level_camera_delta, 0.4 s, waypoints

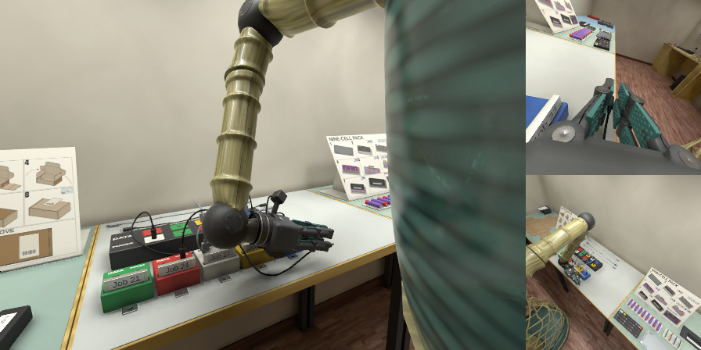R 128 251 523, 87 31 39, 41 0 -91, 11. Base. Camera 1096, 0 20 98, 100 2 0

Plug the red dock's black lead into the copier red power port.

R468364517493522522489 B500500500
